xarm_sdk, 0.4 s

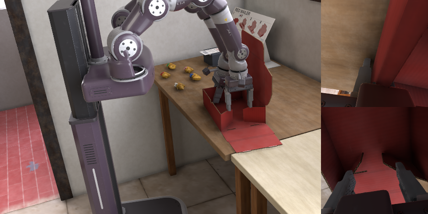R 463 -97 84, 0 1 -100, 100 6 0, 76. L 410 125 21, -32 4 -95, 8 -99 -7, 16. Base. Camera 122 -1425 754, 2 90 -43, 99 -8 -11
right.set_servo_cartesian([462.7, -97.1, 84.5, 180.0, -0.4, 93.2])
right.set_gripper_position(683)
left.set_servo_cartesian([409.9, 125.0, 20.9, -176.0, 18.1, 5.6])
left.set_gripper_position(145)
base.move(0.0, 0.0, 0.0)

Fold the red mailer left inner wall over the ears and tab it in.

right.set_servo_cartesian([462.1, -97.7, 79.3, 180.5, -0.4, 93.2])
right.set_gripper_position(686)
left.set_servo_cartesian([406.5, 124.0, 9.5, -174.6, 21.5, 6.1])
left.set_gripper_position(55)
base.move(0.1, 0.0, 0.0)
